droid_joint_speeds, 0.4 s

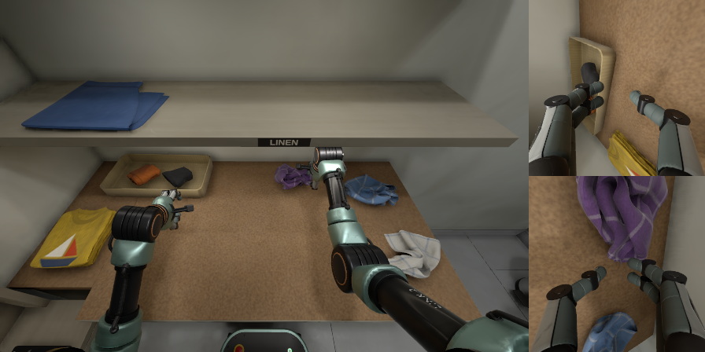R joints 34 -6 70 -7 -80 5, 683 -198 860, 41 -2 -91, 91 -5 41, 29, tips 0 -24 146, 12 23 147, -12 22 147. L joints -8 9 134 0 -85 14, 487 285 942, 66 11 -75, -73 -13 -67, 36, tips 0 27 145, 12 -26 147, -12 -26 146. Torso joints 727. Base. Head 0 48. Camera 132 1 1487, 67 0 -74, 0 -100 0

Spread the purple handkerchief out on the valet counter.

[0.17, 0.00, -0.30, 0.01, -0.01, 0.03, 0.67, 0.000, -0.016, 0.000, 0.000, 0.014, 0.000, 0.000, 0.015, 0.000, 0.00, 0.00, 0.00, 0.00, 0.00, 0.00, 0.71, 0.000, 0.000, 0.000, 0.000, 0.000, 0.000, 0.000, 0.000, 0.000, 0.000, 0.000, 0.000, 0.000, 0.00, 0.00]
